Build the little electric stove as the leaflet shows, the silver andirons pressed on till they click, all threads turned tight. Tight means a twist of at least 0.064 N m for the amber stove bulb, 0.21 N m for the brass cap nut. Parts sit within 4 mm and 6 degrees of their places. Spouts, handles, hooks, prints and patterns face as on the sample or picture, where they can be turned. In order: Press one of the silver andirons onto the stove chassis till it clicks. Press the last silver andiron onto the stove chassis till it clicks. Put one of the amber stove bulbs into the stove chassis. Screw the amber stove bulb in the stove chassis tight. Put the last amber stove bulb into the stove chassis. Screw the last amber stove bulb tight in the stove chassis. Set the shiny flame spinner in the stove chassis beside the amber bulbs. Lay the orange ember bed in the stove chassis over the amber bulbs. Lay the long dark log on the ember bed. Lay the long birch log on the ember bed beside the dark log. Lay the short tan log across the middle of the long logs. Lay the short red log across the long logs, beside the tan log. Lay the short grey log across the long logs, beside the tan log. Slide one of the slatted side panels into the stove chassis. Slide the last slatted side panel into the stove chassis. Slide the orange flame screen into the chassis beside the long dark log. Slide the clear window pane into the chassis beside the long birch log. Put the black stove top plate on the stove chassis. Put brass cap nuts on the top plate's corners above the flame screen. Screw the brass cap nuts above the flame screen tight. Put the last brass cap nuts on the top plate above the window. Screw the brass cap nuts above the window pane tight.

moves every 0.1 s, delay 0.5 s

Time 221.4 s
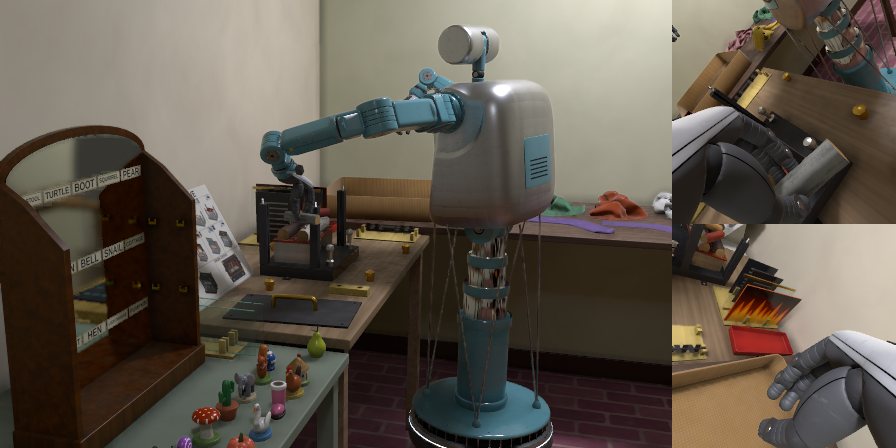C513 R563576981500600500407500463018t515530624i524563625m506563625e643556966 L474611766499600500446499416020t515471624i523435625m506435625e524544737

L508496546500507500500
L508508546500504500500
L507520540e489503514
L505532528500501500500e492506512
L503537517
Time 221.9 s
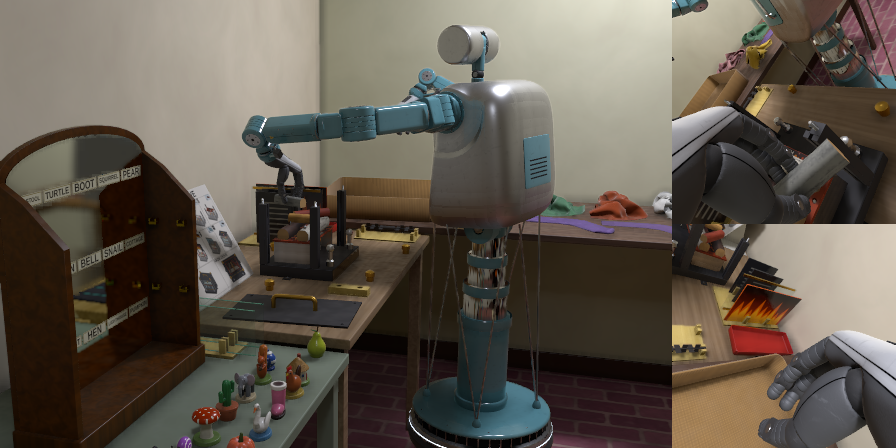C513 R563576981500600500407500463018t515530624i524563625m506563625e643556966 L466603783500600500430500429020t515471624i523435625m506435625e512548748

L502534506
L501524501
L500513500
hold
hold
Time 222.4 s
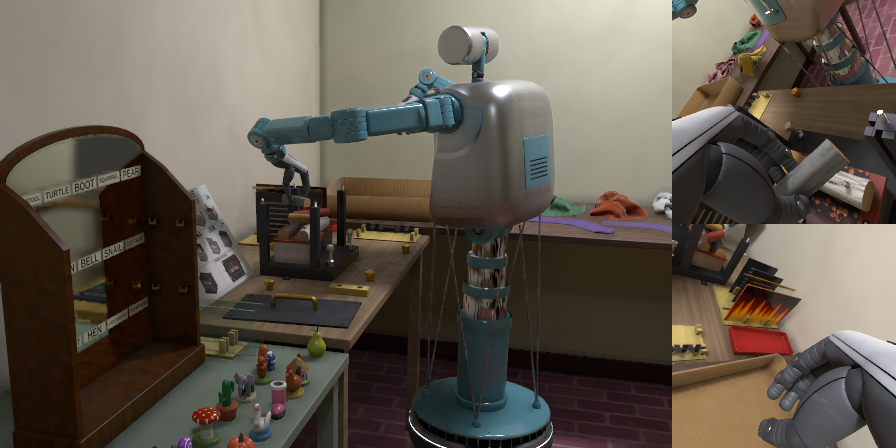C513 R563576981500600500407500463018t515530624i524563625m506563625e643556966 L469609803500600500424500435020t515471624i523435625m506435625e507551755

hold
L500502500500501500500
L500505500500501501500
L500507500
L500506500
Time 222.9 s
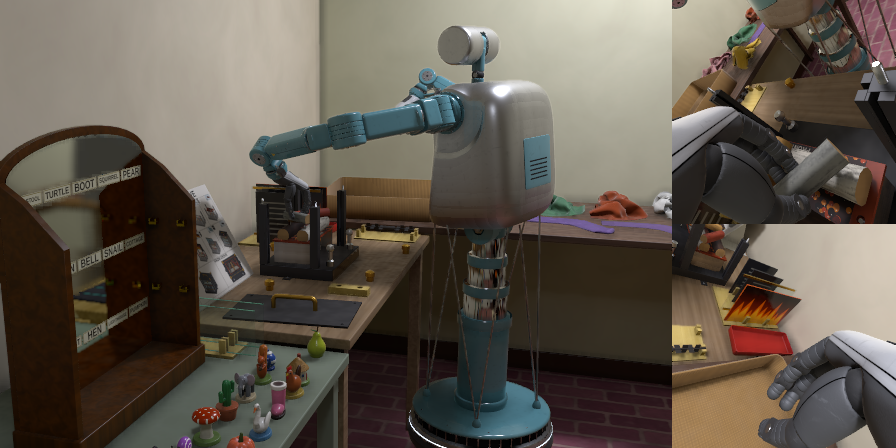C513 R563576981500600500407500463018t515530624i524563625m506563625e643556966 L470621805500600500424500435020t515471624i523435625m506435625e506554757

L500506500
L500506500
L500506500
L500505500
L500504500
hold
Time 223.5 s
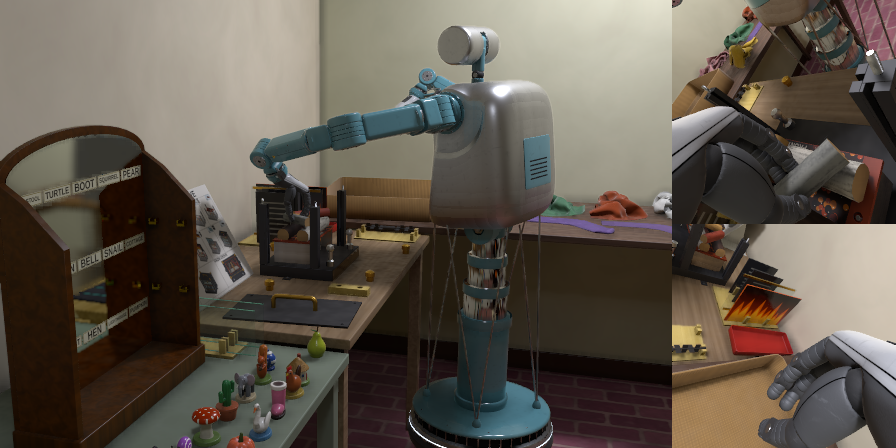C513 R563576981500600500407500463018t515530624i524563625m506563625e643556966 L470623805499600500423499436020t515471624i523435625m506435625e506555757

Lt500488497i500505499
hold
hold
Lt500494498i500503499m500503499
Lt501500500i499500500m500501500
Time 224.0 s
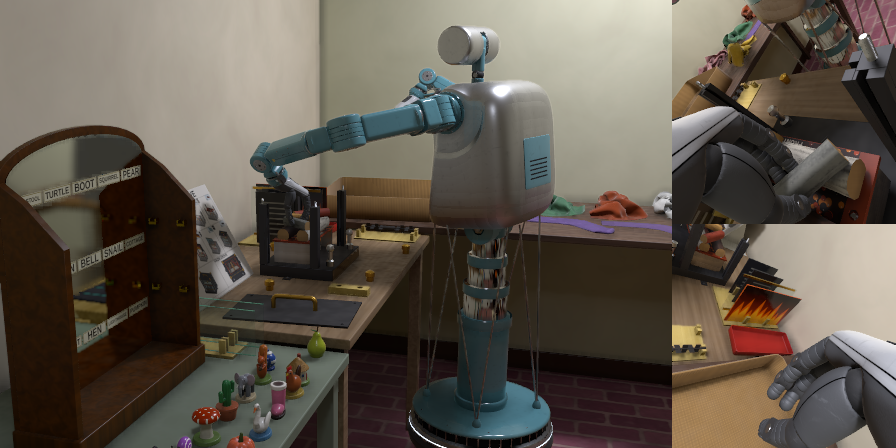C513 R563576981500600500407500463018t515530624i524563625m506563625e643556966 L470625805499600500423499436020t515471624i523436625m506435625e506556758

Lt500501500i499499500m500499500
Lt500501500i500498500m500498500
Lt500502500i500497500m500497500
Lt500502500i500497500m500497500
Lt500504500i500497500m500496500
hold
Li500498500
hold
L500496500t500504500i500496500m500496500
L500488500
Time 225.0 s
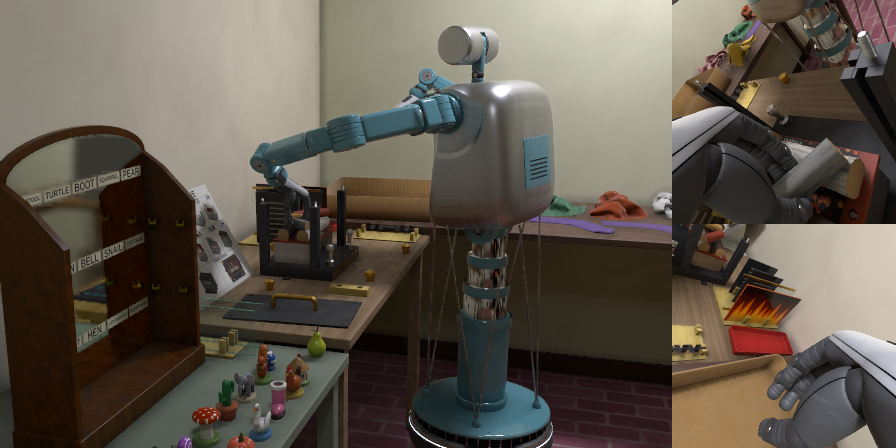C513 R563576981500600500407500463018t515530624i524563625m506563625e643556966 L470626805499600500423499436028t516474624i523432625m506432625e506556758

L501483499500496500500
L503482499500490500500
L503482500501483500500
L503480502501477499500
L502475507500475499500t500498500
L499466513500474499500t500494499i500502500m500502499
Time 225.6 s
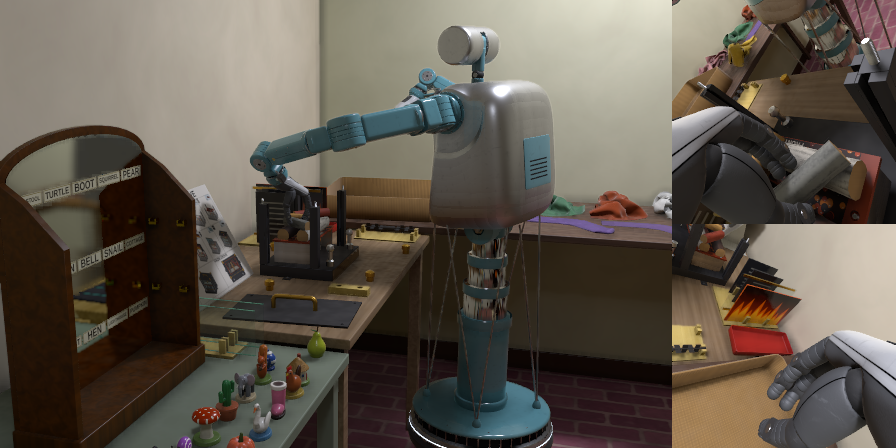C513 R563576981500600500407500463018t515530624i524563625m506563625e643556966 L470624805499600500423499436037t515479624i524427625m507427625e506555758

L495462517500474500500t500498500m500502500
L493466518500475500500t500497500i500501500m500501500
L493479516501480500500t500493499i500503500m500503500
L495495511501487499500t499500500i501500500m500500501
L497503506500494499500t500503500i500501500m500501500
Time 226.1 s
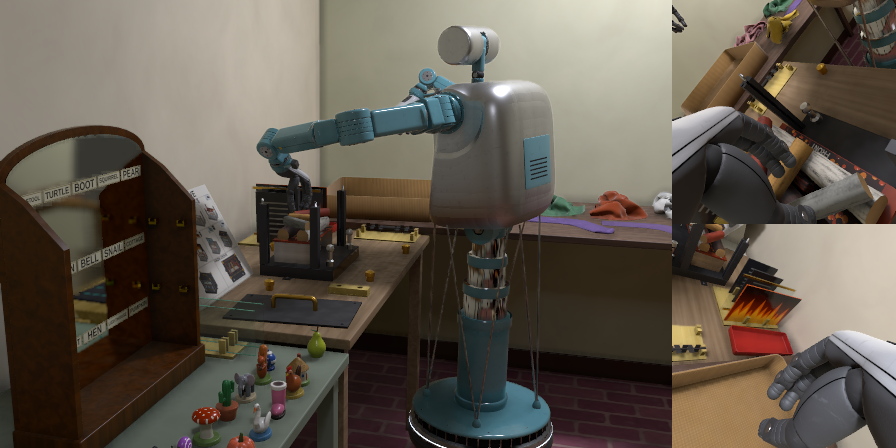C513 R563576981500600500407500463018t515530624i524563625m506563625e643556966 L471613806500600500447500415039t515480624i524426625m507426625e512550749

L499504502500498500500
hold
hold
hold
hold
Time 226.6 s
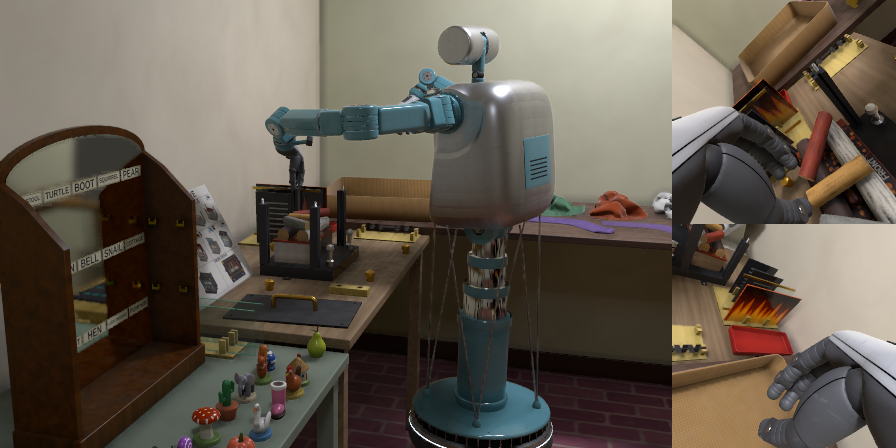C513 R563576981500600500407500463018t515530624i524563625m506563625e643556966 L468600814500600500483500402030t515473624i524429625m506428625e514547745

hold
B500501503
B501504511
B502508522
B503511533
B504515544
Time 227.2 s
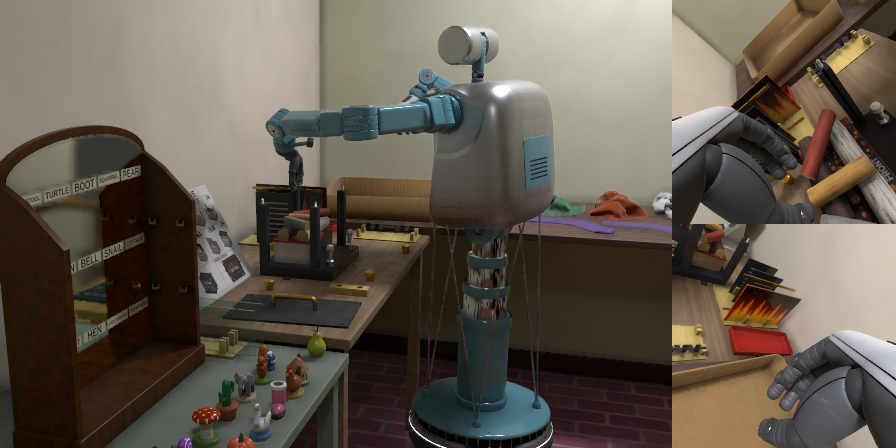C513 R563576981500600500407500463018t515530624i524563625m506563625e643556966 L468601815500600500484500401034t515478624i524429625m506429625e514547745

B505518554
B505521562
B505523568
B505525573
B506525577
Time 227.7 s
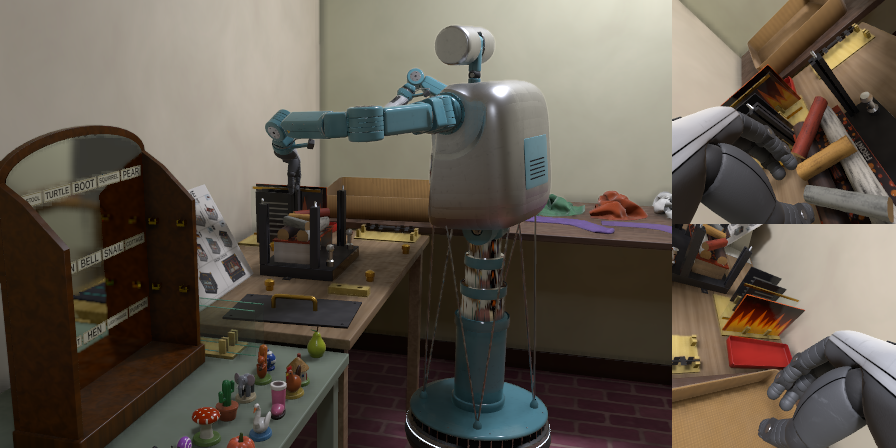C513 R549576974500600500410500456018t515530624i524563625m506563625e633556965 L467601801500600500492500400034t515478624i524429625m506429625e518547737

B506526578
B506526577
B506525574
B505523571
B505522565
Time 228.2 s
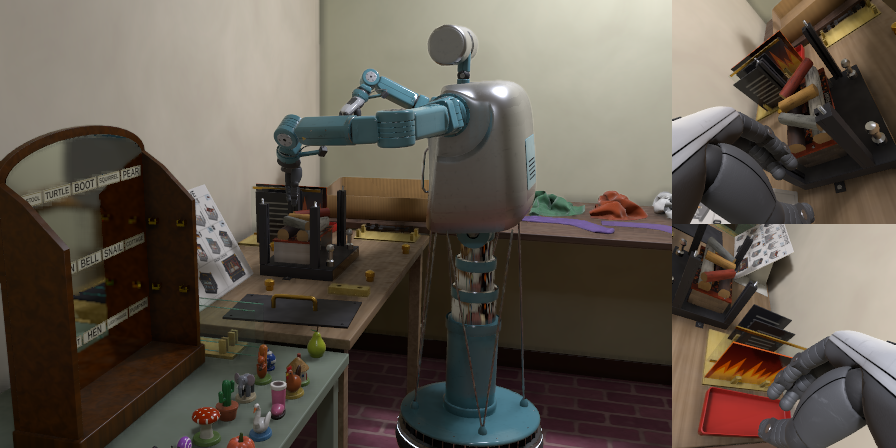C513 R507576943500600500424500435018t515530624i524563625m506563625e592556957 L471601755500600500517500402034t515478624i524429625m506429625e535547708

B505519558
B504516549
B503513539
B502510528
B502505516
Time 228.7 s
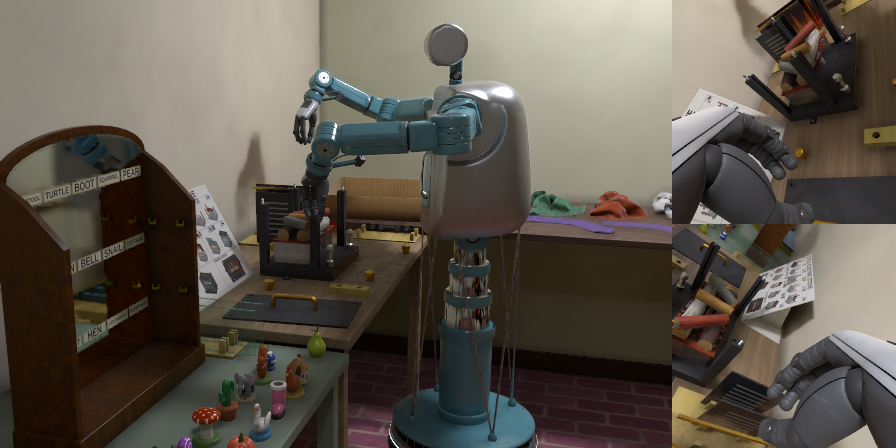C513 R470576898501600500445500416018t515530624i524563625m506563625e548556935 L489601708500600500544500410034t515478624i524429625m506429625e564547680

hold
hold
hold
hold
hold
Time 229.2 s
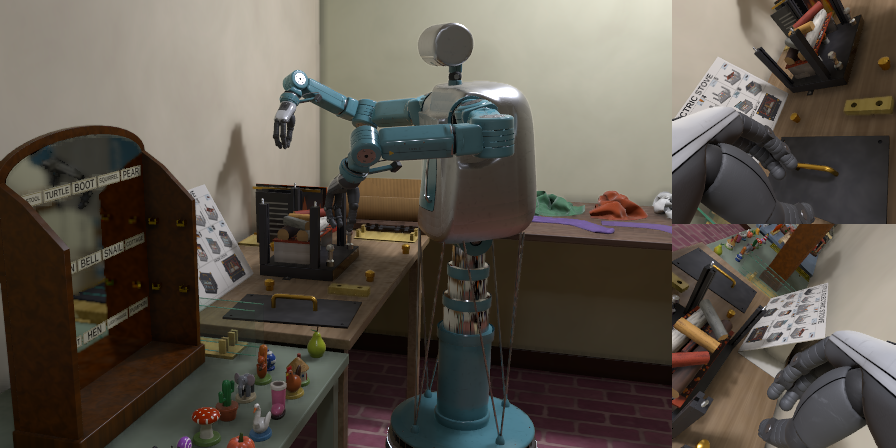C513 R457576870500600500458500409018t515530624i524563625m506563625e525556915 L504601684500600500557500418034t515478624i524429625m506429625e585547667

hold
hold
hold
R498504501500499500500
R495510504
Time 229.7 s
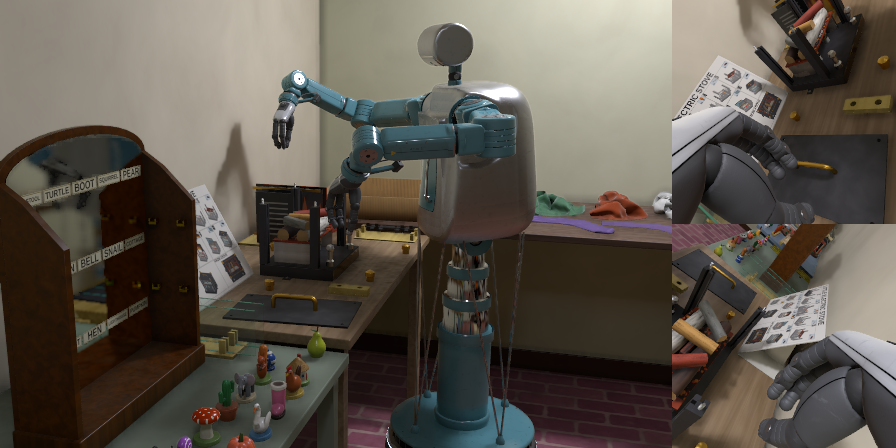C513 R456576869500600500459500409018t515530624i524563625m506563625e524556915 L504601684500600500558500418034t515478624i524429625m506429625e585547667

R492524507501498500500
R490538509501496500500
R489546512501494500500
R488548515501492499500
R489547514502493500500
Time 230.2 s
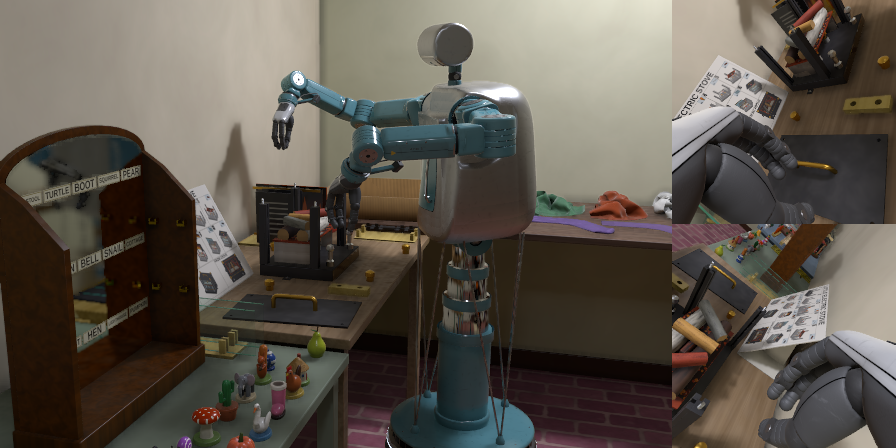C513 R456577870500600500459500409018t515530624i524563625m506563625e524557914 L504601684500600500558500418034t515478624i524429625m506429625e585547667

R492544510502495500500
R495535506
R498524503
R500513501
R500504500
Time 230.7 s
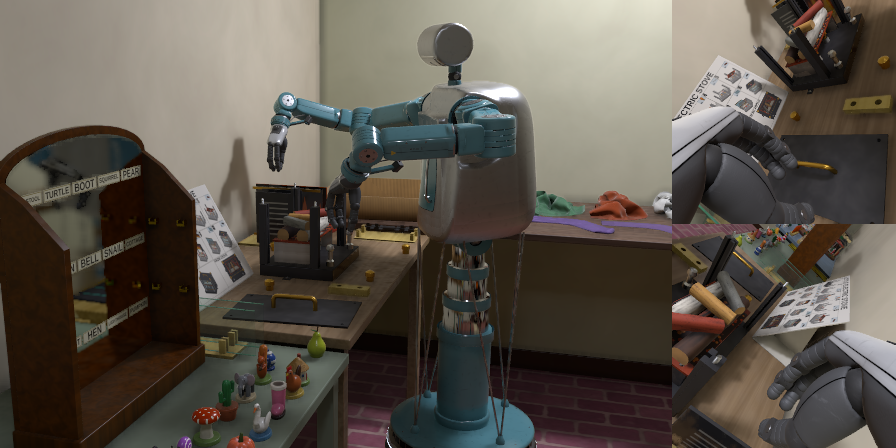C513 R450598876501600501468502405018t515530624i524563625m506563625e523563911 L504601684500600500558500418034t515478624i524429625m506429625e585547667

R500500500
hold
hold
R500507500500499500500
R500516500
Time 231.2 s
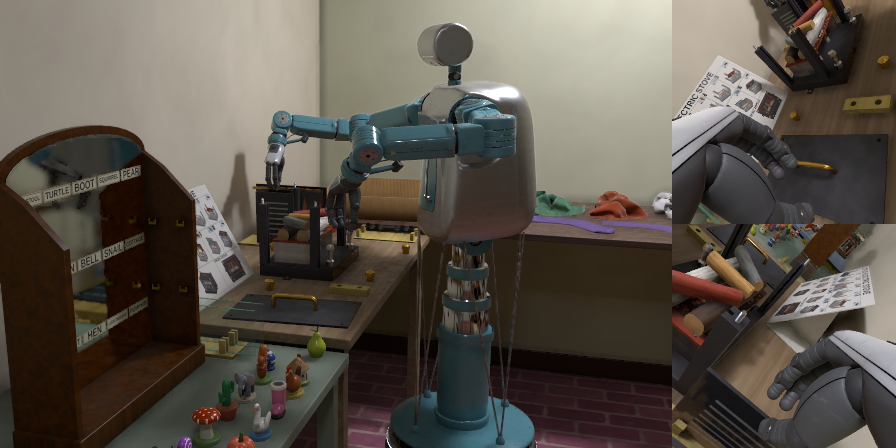C513 R448612878501600503471503404018t515530624i524563625m506563625e522568908 L504601684500600500558500418034t515478624i524429625m506429625e586547667

R500527499
R500533499
R500533500
R500528500
R500523500
R500518500
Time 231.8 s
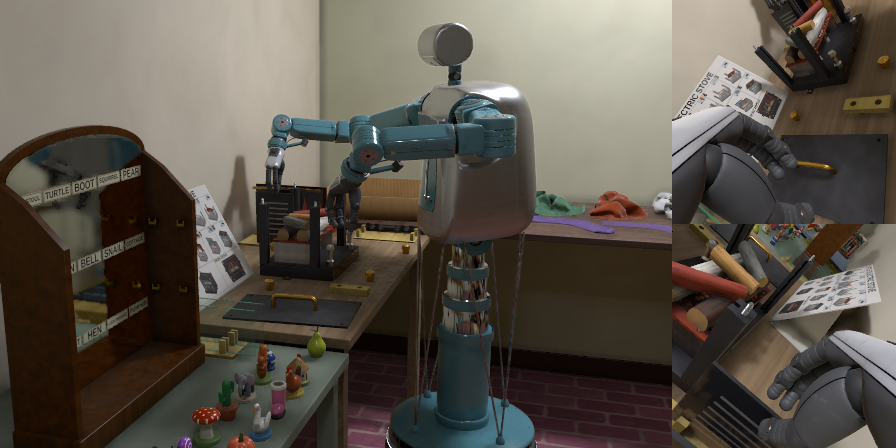C513 R448616878501600503472503404018t515530624i524563625m506563625e522569907 L504601684500600500558500418034t515478624i524429625m506429625e586547667

R500510500
Re500498501
hold
Rt500503500i500497500m500497500
Rt500505500i500495500m500495500
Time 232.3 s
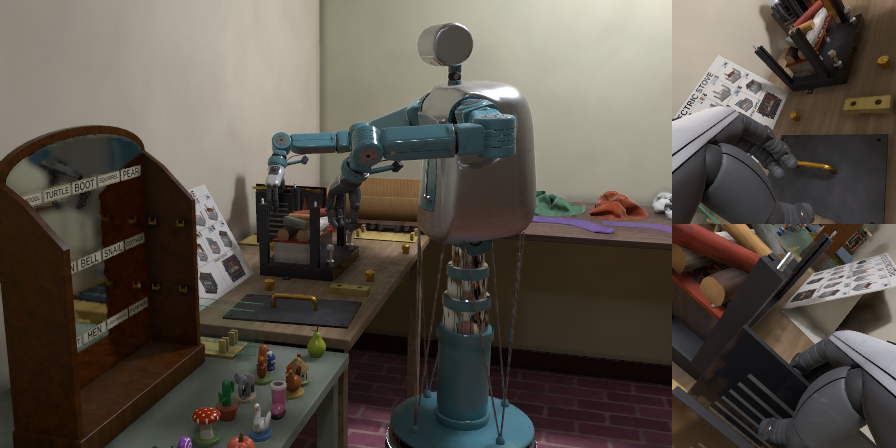C513 R448631878501600503472503404018t515530624i524563625m506563625e522575904 L504601684500600500558500418034t515478624i524429625m506429625e585547667

Ri500495500m500495500
Rt500504500i500495500m500495500
Rt500504500i500495500m500495500
Rt500504500i500494500m500495500
Rt500504500i500494500m500495500
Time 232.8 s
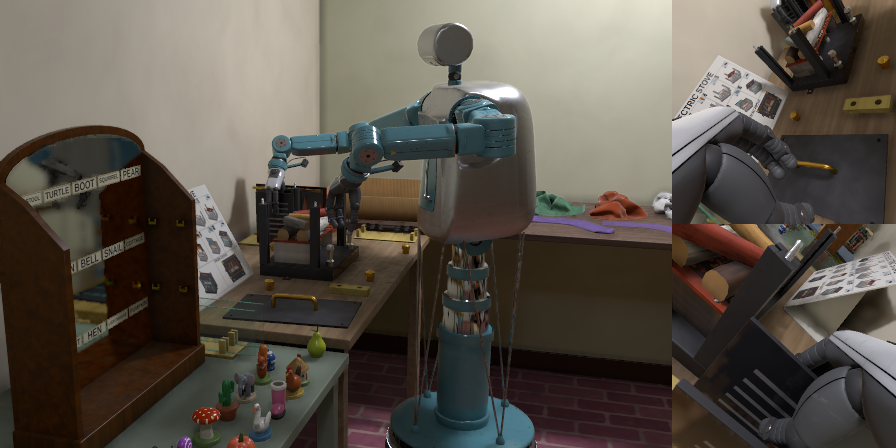C513 R448632878501600503472503404015t515531624i524562625m506562625e521575903 L504601684500600500558500418034t515478624i524429625m506429625e586547667

Rt500501500i499498500m500499500
Rt501507497i499497498m500498498
Rt502514495i498495497m499495497
Rt502517493i498493496m499493496
hold
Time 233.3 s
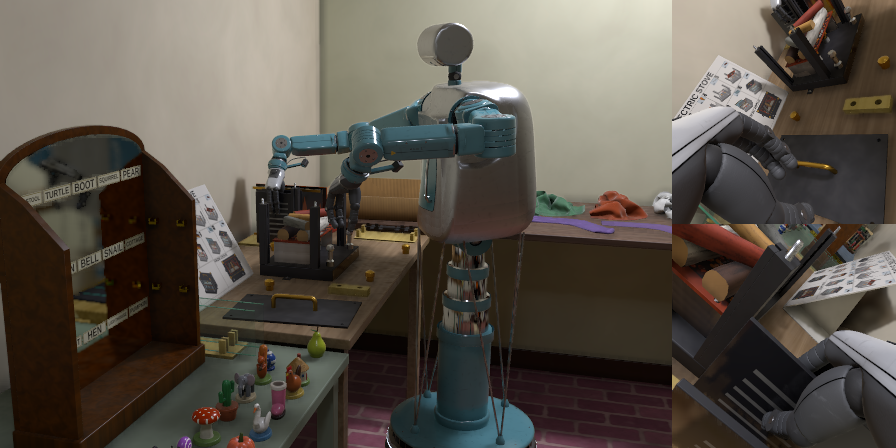C513 R448632878501600503472503404002t515537625i524554626m506554626e521575903 L504601684500600500558500418034t515478624i524429625m506429625e585547667

Ri498492497m500492496
hold
hold
R500490500
R500479500
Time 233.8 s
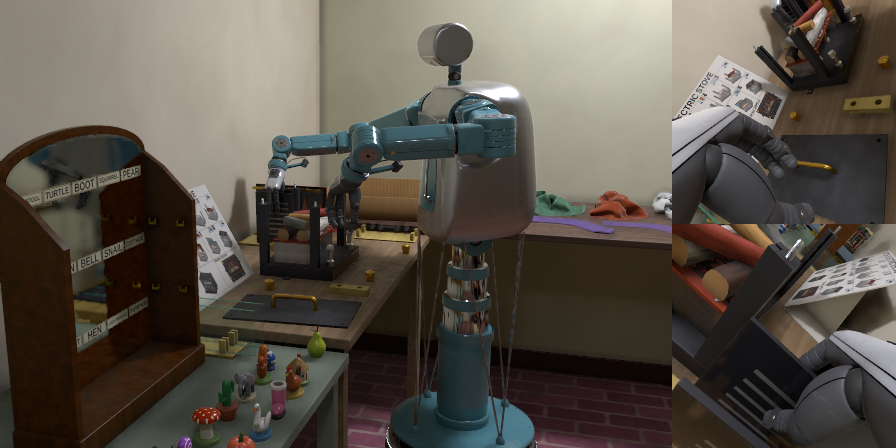C513 R448632878501600503472503404000t515539624i524553625m506554625e521575903 L504601684500600500558500418034t515478624i524429625m506429625e585547667

R500468501
R500462500
R500455499
R500450499
R501446497499500500500
R502444496
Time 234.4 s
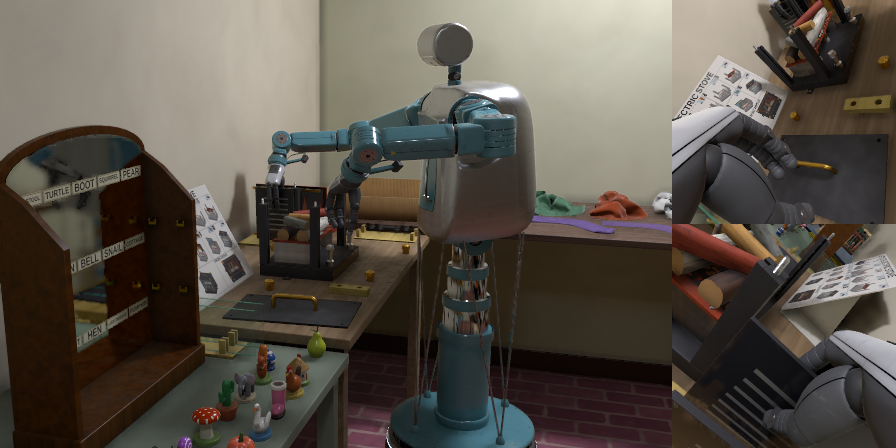C513 R448627878501600503472503404000t515539624i524553625m507553625e522574905 L504601684500600500558500418034t515478624i524429625m506429625e585547667

R503443493e495476503
R503443490e494475500
R505445485e493477497
R508450478e493481495
R512463467e496489496
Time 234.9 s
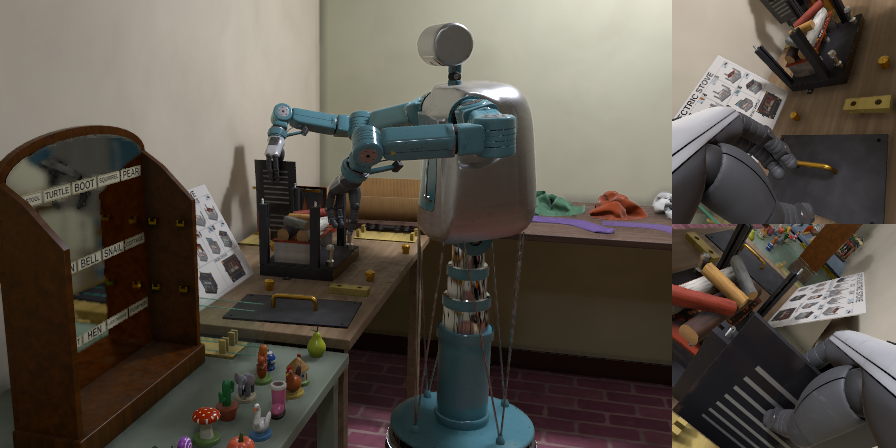C513 R449602877500600502472502404000t515539623i524553625m507553625e521566908 L504601684500600500558500418034t515478624i524429625m506429625e585547667

R515477457499500500500
R515491450
R514499447
R512503444
R509502443499500500500
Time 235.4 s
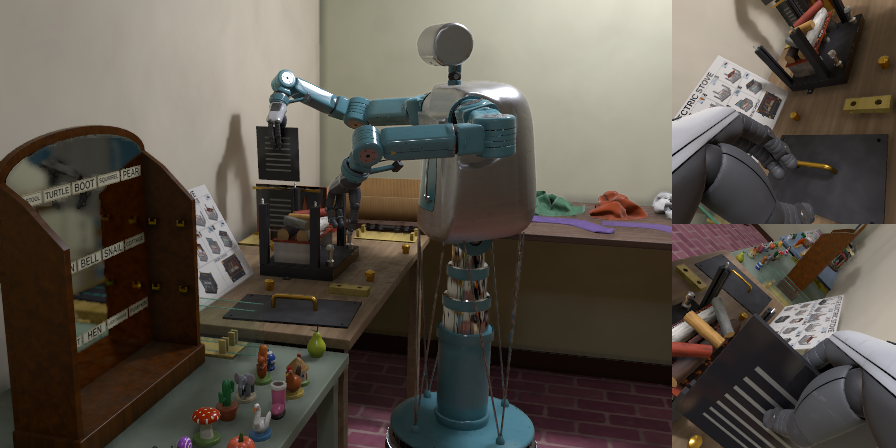C513 R452575869500600502472502404000t515539623i524553625m507553625e518554908 L504601684500600500558500418034t515478624i524429625m506429625e585547667

R505501443
R502499443e484498470
R502498443e485495469
R504496444
R506496444499500501500
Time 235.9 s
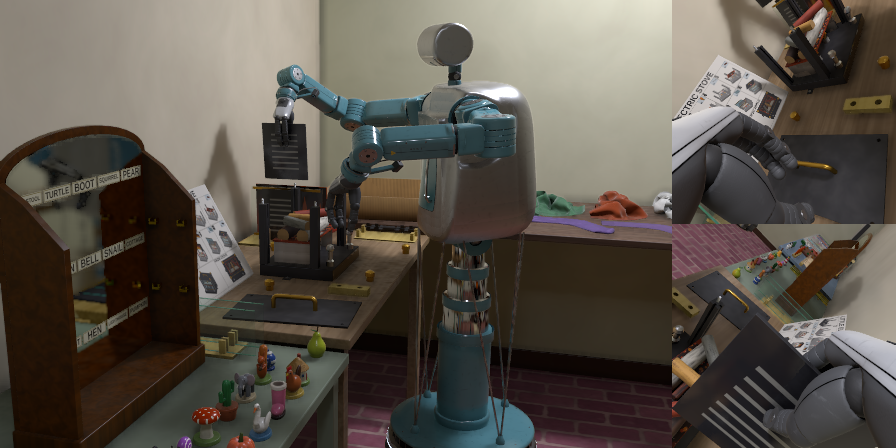C513 R459572843500600502472502404000t515539623i524553625m507553625e515555903 L504601684500600500558500418034t515478624i524429625m506429625e585547667

R507495445
R508497447
R507499452499500500500
R506504466t501514495
R503507481
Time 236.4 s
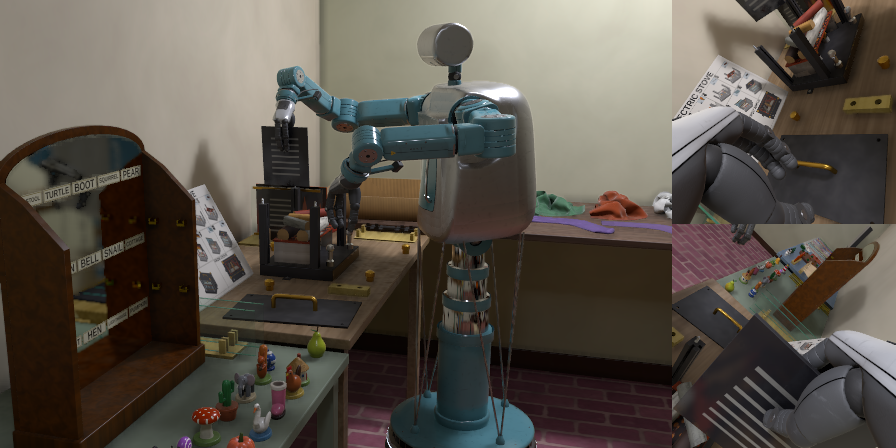C513 R461571813501600501472501404000t515539623i524553625m507553625e507554887 L504601684500600500558500418034t515478624i524429625m506429625e585547667

R501509492
R500508498
R501505500
hold
hold
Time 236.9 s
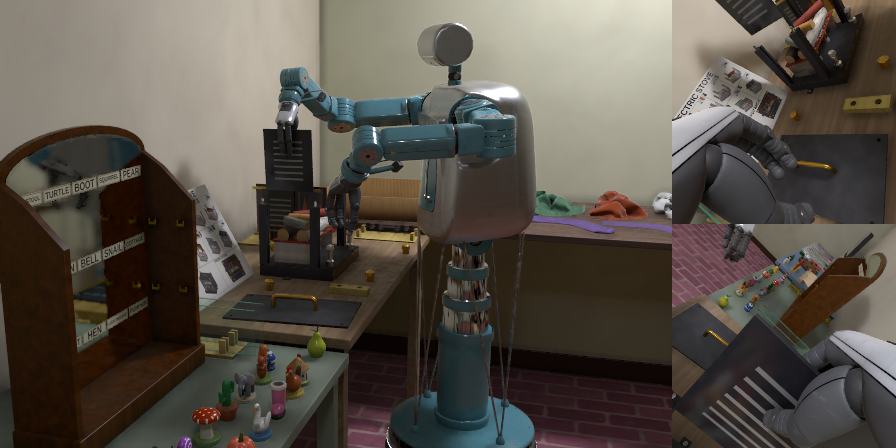C513 R465571790500600500472500404000t515539624i524553625m507553625e503553870 L504601684500600500558500418034t515478624i524429625m506429625e585547667

hold
R501502498500500502500
R502504496500500504500
R503505495500499504500
R503505495500499504500
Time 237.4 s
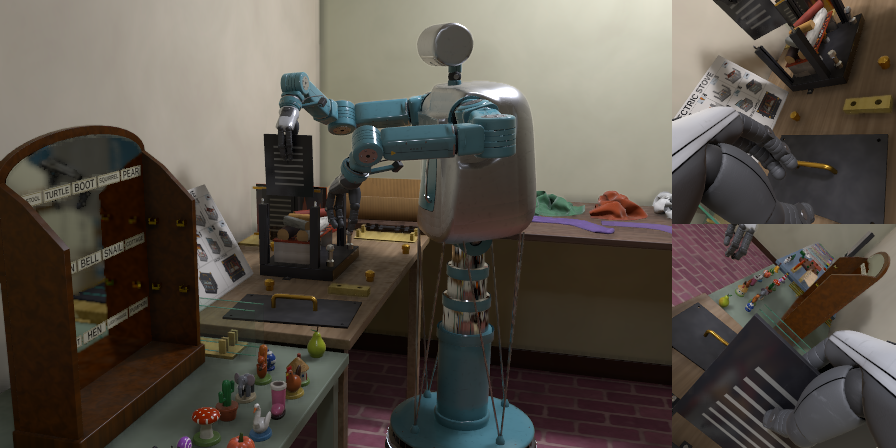C513 R465574789500600500472500404000t515539624i524553625m507553625e503555869 L504601684500600500558500418034t515478624i524429625m506429625e585547667

R502504497
R500503499
R499502500
R500503500
R501503500
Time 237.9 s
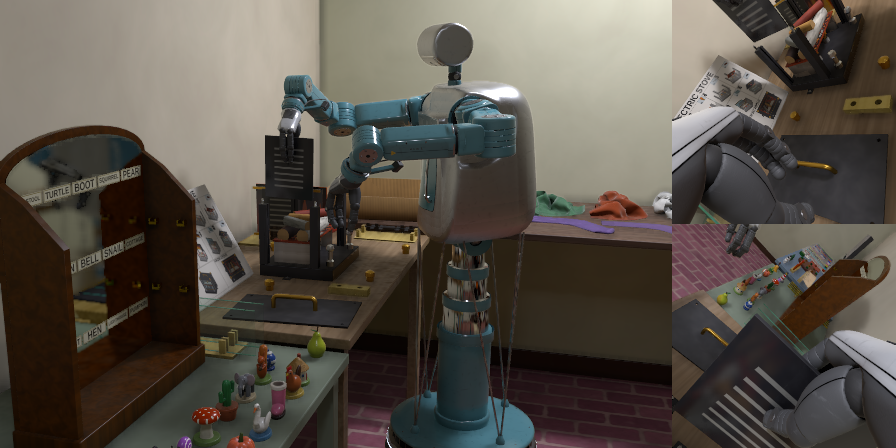C513 R466576787495600500473499404000t515539624i524553625m507553625e503556869 L504601684500600500558500418034t515478624i524429625m506429625e585547667

hold
R500501500
hold
hold
Ri499493498
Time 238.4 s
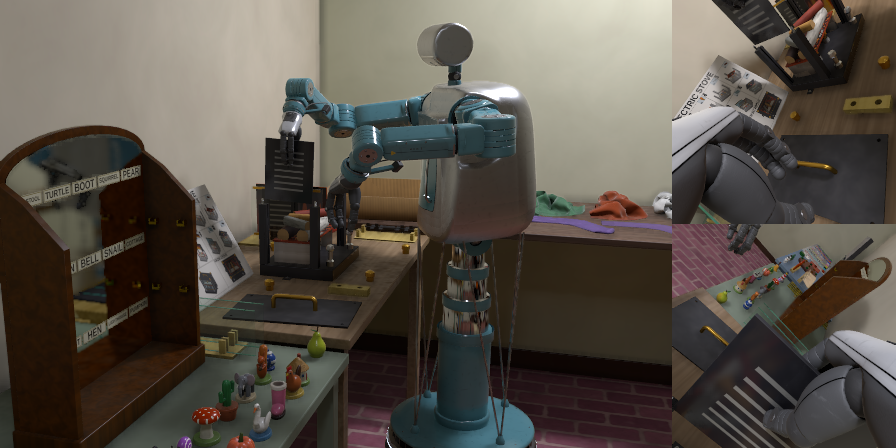C513 R466578786494600500473498404000t515539624i524553625m507553625e503557869 L504601684500600500558500418034t515478624i524429625m506429625e585547667

hold
hold
R500500500
R500502501
R500503501
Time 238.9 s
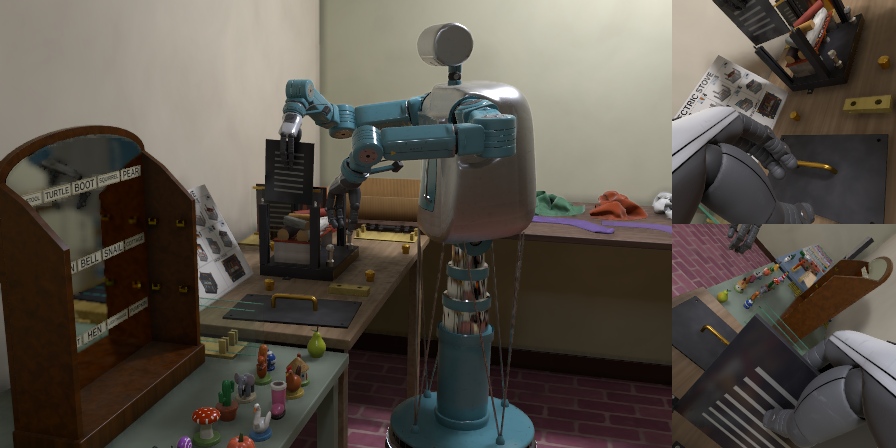C513 R466579786494600500473498404000t515539624i524553625m507553625e503558869 L504601684500600500558500418034t515478624i524429625m506429625e585547667

R501503500500501500500
R502502499
R503502499
hold
hold
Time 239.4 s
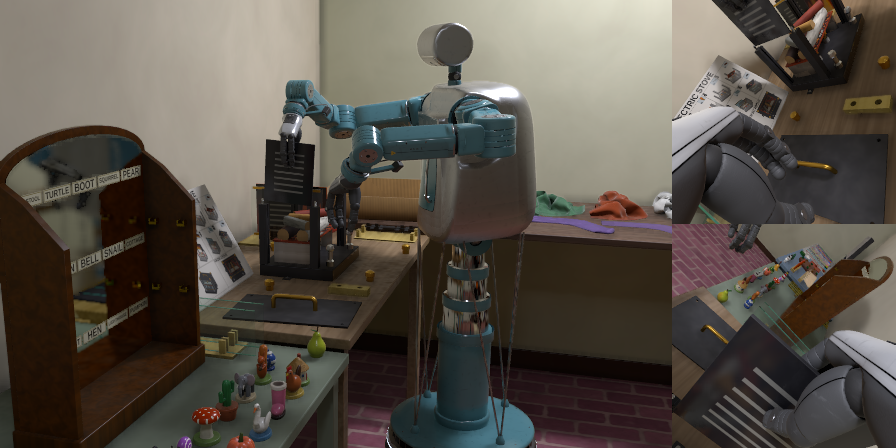C513 R466579787494600500473498404000t515539624i525553626m507553625e503558869 L504601684500600500558500418034t515478624i524429625m506429625e585547667

hold
R499497500500500502500
R499495500500501504500
R499494500500502504500
R499495500500502504500e500495504
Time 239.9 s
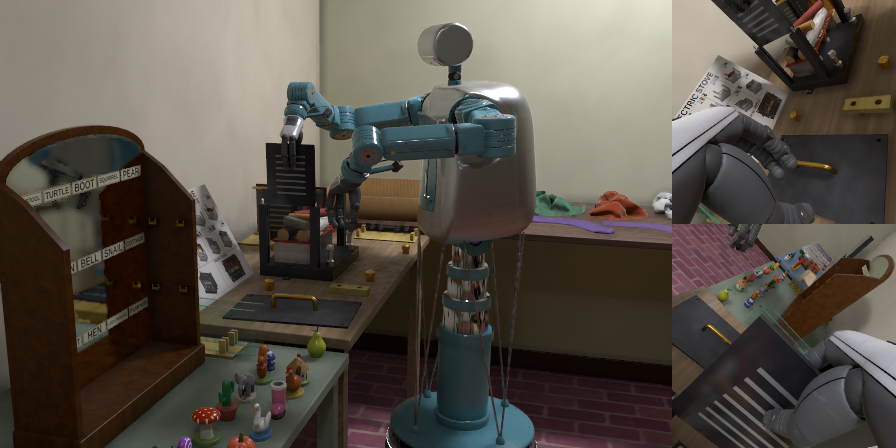C513 R467580786494600500472498404000t515539624i525553626m507553625e504559870 L504601684500600500558500418034t515478624i524429625m506429625e585547667

hold
hold
hold
hold
hold
hold
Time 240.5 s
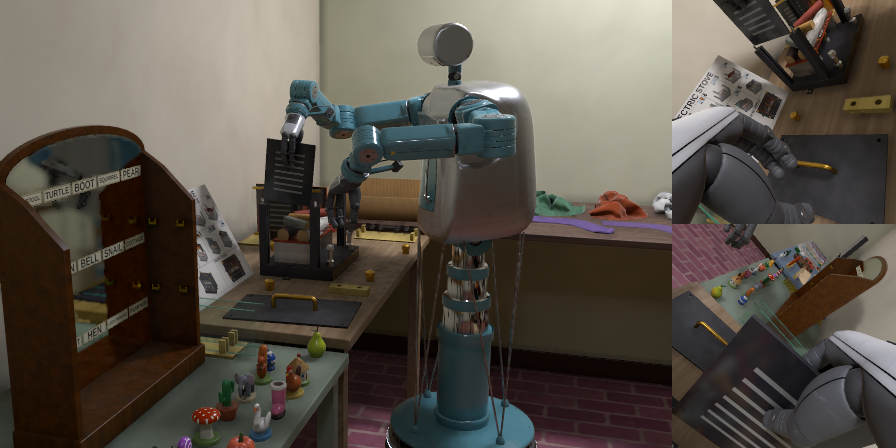C513 R466579786489599500470497405000t515539624i525553626m507553625e504558871 L504601684500600500558500418034t515478624i524429625m506429625e586547667

hold
R501498500500500499500
R501498500499500498500
R501498500499500497500
R501499500499501497500
R501499500
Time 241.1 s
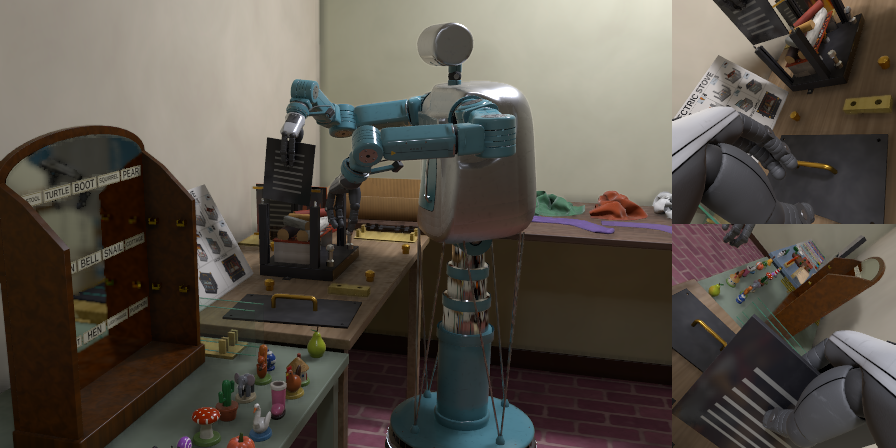C513 R466579786488599500470496405000t515539624i525553626m507553625e504557871 L504601684500600500558500418034t515478624i524429625m506429625e585547667

R501500500500500499500
hold
hold
R500499500
hold
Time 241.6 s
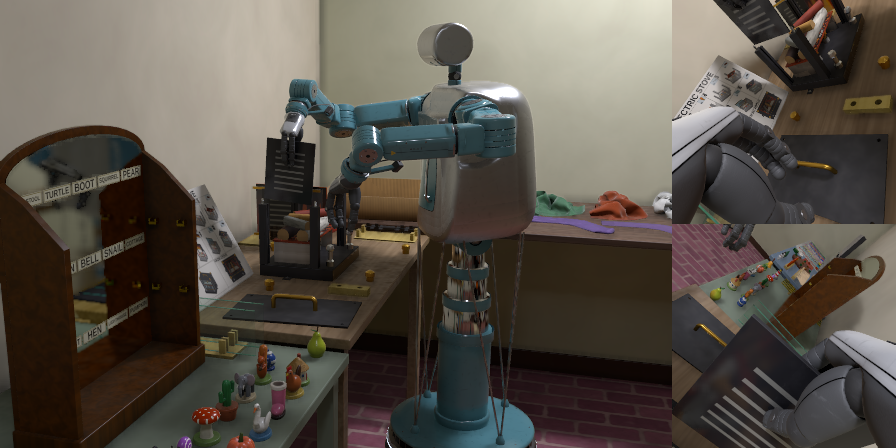C513 R466578786491600499469496405000t515539624i525553626m507553625e504557871 L504601684500600500558500418034t515478624i524429625m506429625e585547667

hold
R500500500
R499501499
hold
hold
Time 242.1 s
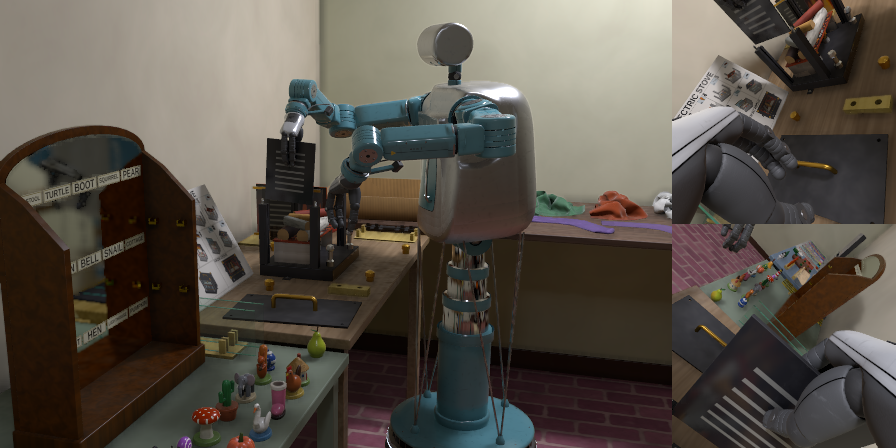C513 R467578786492600499469497405000t515539624i525553626m507553625e504557871 L504601684500600500558500418034t515478624i524429625m506429625e585547667

R500501500
R501503500
R502505500
R503504500
R502502500
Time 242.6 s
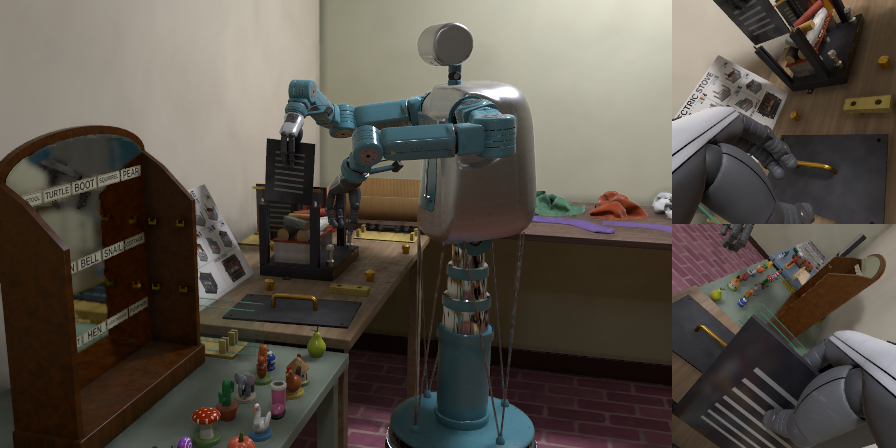C513 R466579786492600499469497405000t515539624i525553626m507553625e504558871 L504601684500600500558500418034t515478624i524429625m506429625e585547667

hold
R500500500
hold
Rt502514495i497493497m498491495
R500500500
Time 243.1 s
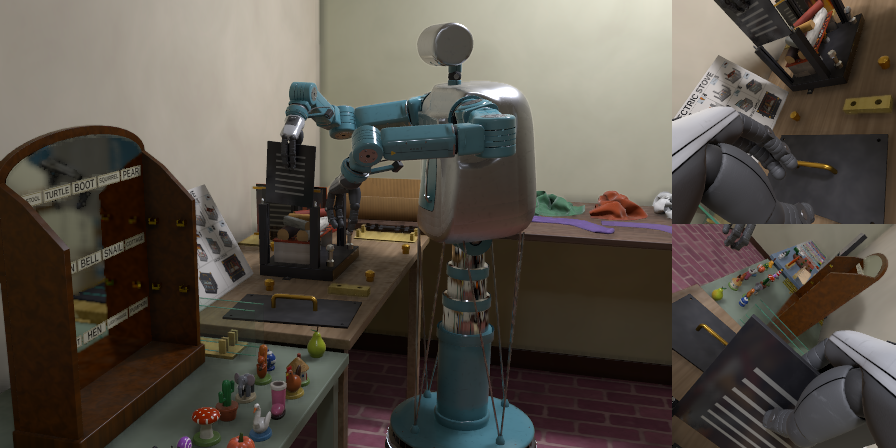C513 R467580786492600499469497405000t515539624i525553626m507553625e504559871 L504601684500600500558500418034t515478624i524429625m506429625e585547667

R500502500
R500504499m500493496
R500506499
R500505500
hold
hold
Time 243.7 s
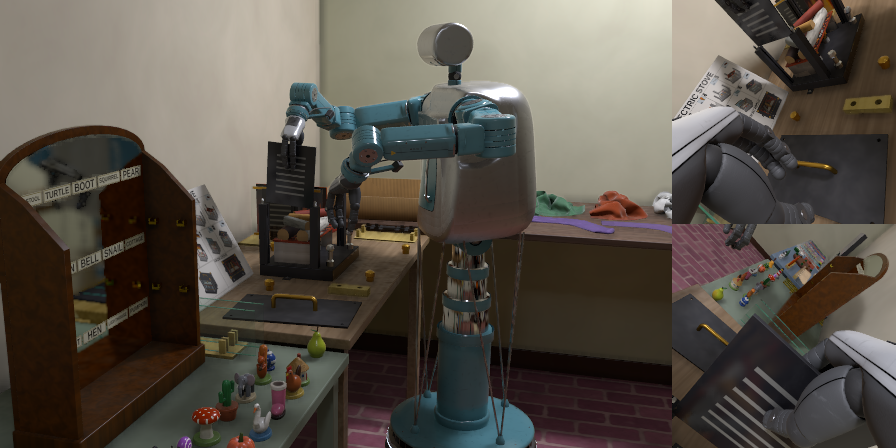C513 R467581786492600499469497405000t515539624i524553626m505553625e504559871 L504601684500600500558500418034t515478624i524429625m506429625e585547667

hold
hold
R500498500499499499500
R500497500499499498500
R499496500498499498500
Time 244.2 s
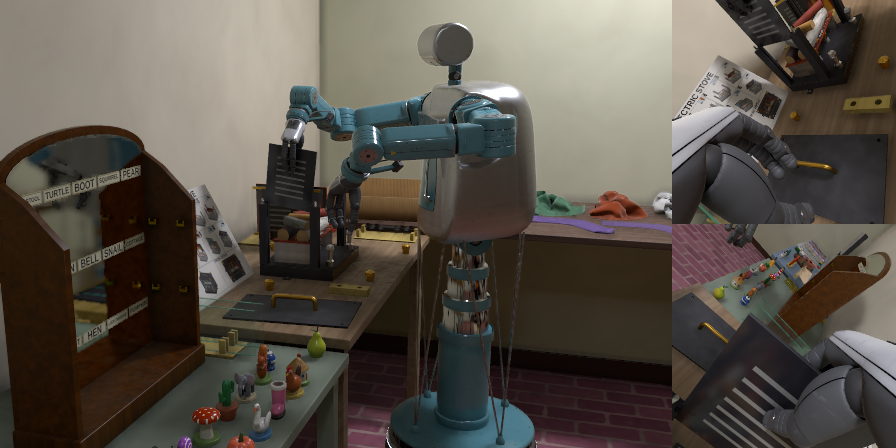C513 R467583786492600499469497405000t515539624i523553626m506553625e504560871 L504601684500600500558500418034t515478624i524429625m506429625e585547667

R500495500498498497500
R500496500498498497500
R500496500498499498500
hold
hold
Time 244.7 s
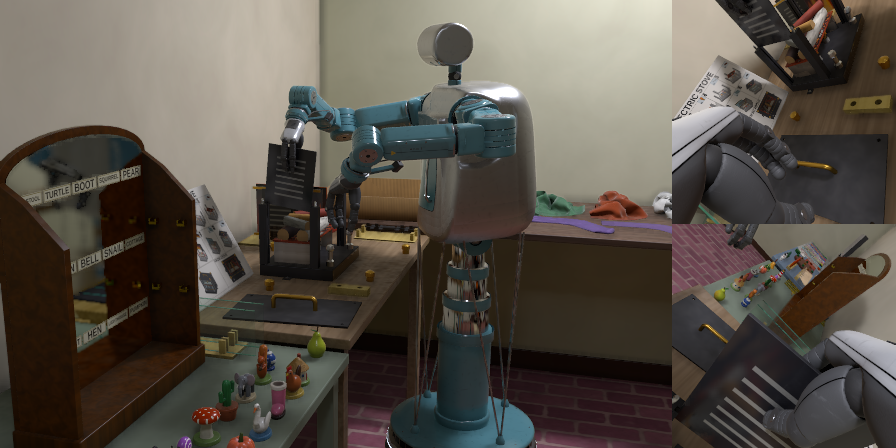C513 R467583786494600498470496405000t515539624i523553626m506553625e504560871 L504601684500600500558500418034t515478624i524429625m506429625e585547667

hold
R500500499500499499500
R500500499500498499500
hold
R500500500
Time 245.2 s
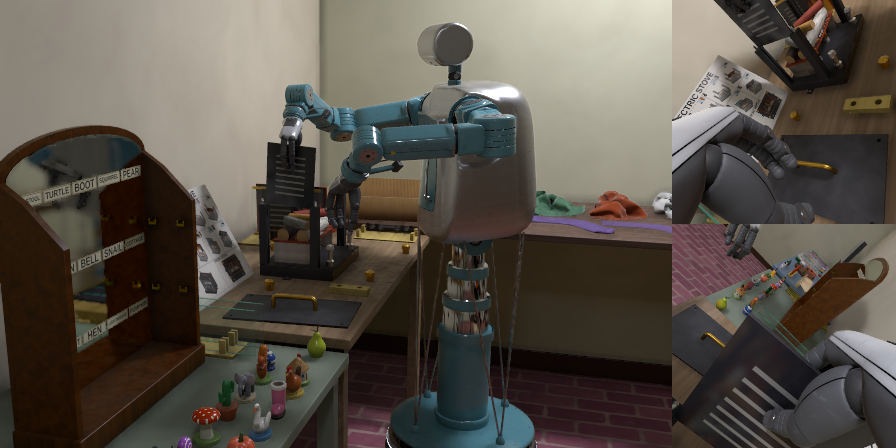C513 R467581786497600495472494404000t515539624i523553626m506553625e504560871 L504601684500600500558500418034t515478624i524429625m506429625e585547667

R500502500
R500505500
hold
hold
Rt501514495m500493497
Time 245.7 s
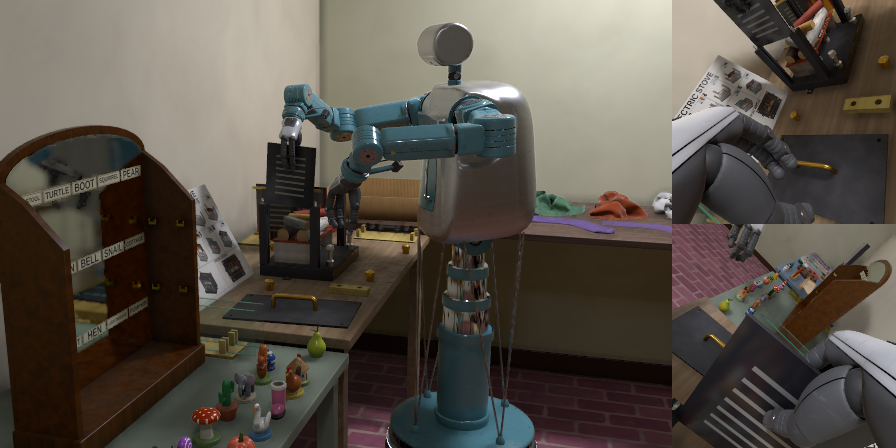C513 R467581786498600495474495404000t515539624i523553626m506553625e504560870 L504601684500600500558500418034t515478624i524429625m506429625e585547667

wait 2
R499504503499500498500
R497510506498500496500
R495517507498500494500
R496522506499500495500
R498529504499500497500
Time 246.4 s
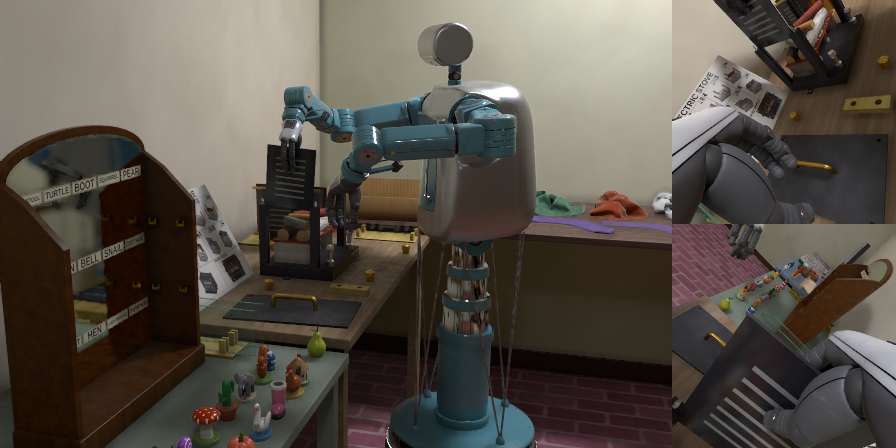C513 R467583786498600495474495404000t515539624i523553626m506553625e504561871 L504601684500600500558500418034t515478624i524429625m506429625e585547667

R499535502
R500538501
R500538500
R500539500
R501538500e505514500
